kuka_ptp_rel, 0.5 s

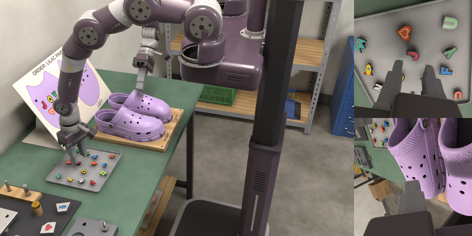R joints -1 51 45 85 -90 -45 87, 363 -27 170, -3 71 -71, 3 -71 -71, 0. L joints 14 75 29 56 0 20 -35, 469 293 52, -1 0 -100, -35 -94 1, 30. Torso joints 929. Base. Camera -174 1099 903, 26 -77 -58, -95 -31 -1

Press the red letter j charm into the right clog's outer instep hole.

R: PTP_REL {A1 -0.04, A2 0.00, A3 -0.06, A4 0.00, A5 -0.04, A6 0.00, A7 0.11}
L: PTP_REL {A1 -0.50, A2 6.65, A3 -3.23, A4 -5.78, A5 0.02, A6 2.38, A7 0.47}
